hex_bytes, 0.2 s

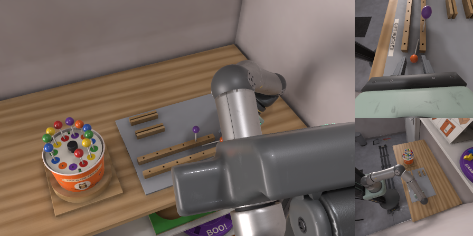R 192 907 755, -61 71 -36, -50 0 87, 40. Camera 944, 2 74 67, 100 -3 0

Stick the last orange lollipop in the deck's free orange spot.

8027FB87F800800800A1E
